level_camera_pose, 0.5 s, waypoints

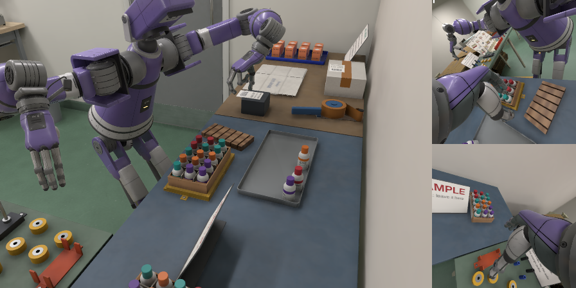R -379 467 647, 0 100 0, 40 0 -92, 96, tips 15 -12 123, 21 106 124, 4 106 125, -13 107 122. L 84 491 1160, 0 100 -3, 91 2 41, 52, tips 15 -13 125, 24 -80 125, 7 -80 126, -10 -40 66. Base. Camera 741, -1 53 85, 100 2 0
R405617412500600500540500408096t500500500i500500500m500500500r500500500 L521623540500600497591502541052t500500500i500500500m500500500r500500500 B500500500

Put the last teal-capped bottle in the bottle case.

L524620544500600497591501541052i500500501r500500499
